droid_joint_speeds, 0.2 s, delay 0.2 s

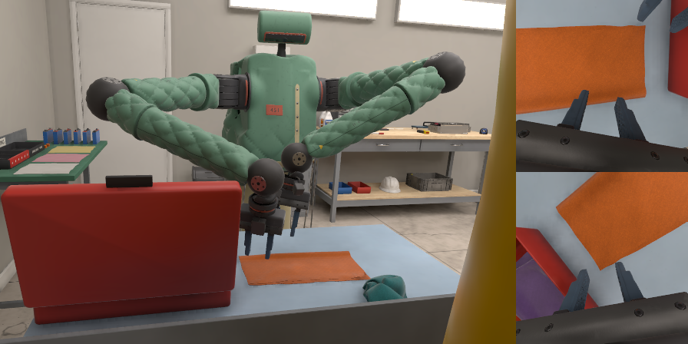R joints 89 46 -107 101 -85 79 77, 742 -232 88, -20 0 -98, 39 92 -8, 41. L joints 102 13 -121 111 82 -51 80, 638 -134 99, 11 -16 -98, -35 -93 11, 41. Torso joints 757. Base. Camera 1623 -450 504, -95 23 -22, 22 97 4

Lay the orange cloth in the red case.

[-0.05, 0.06, 0.02, 0.04, -0.06, -0.12, -0.62, 0.63, -0.05, -0.42, 0.01, -0.25, 0.09, -0.27, 0.64, 0.63, -0.007, 0.000, 0.000, 0.00]
